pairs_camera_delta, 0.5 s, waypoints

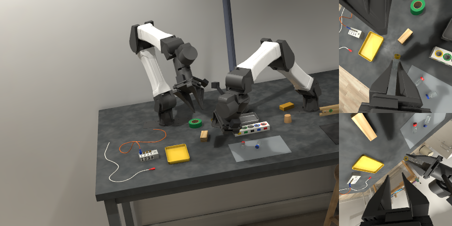R 104 -17 1926, 22 93 -29, 84 -33 -43, 32. L 167 39 1899, -33 66 67, 90 0 44, 15. Camera 923, -14 -91 -40

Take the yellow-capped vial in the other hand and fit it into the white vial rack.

R: position x=+33 y=+11 z=+13 rotation rx=-7.0 ry=+8.7 rz=-9.8 | L: position x=-16 y=-2 z=+7 rotation rx=+7.1 ry=-6.7 rz=-1.8 grip=-3
